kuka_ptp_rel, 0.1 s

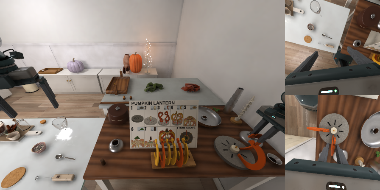R joints 108 80 -110 100 -88 87 -75, 502 -574 151, 0 0 -100, 100 8 0, 28. L joints 136 78 -108 117 111 -110 69, 419 472 352, 0 0 -100, 48 -88 0, 128. Torso joints 742. Base. Camera 142 6 636, 82 6 -56, 8 -100 0

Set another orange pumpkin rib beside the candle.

R: PTP_REL {A1 1.23, A2 -0.12, A3 1.14, A4 1.07, A5 0.69, A6 2.19, A7 1.23}
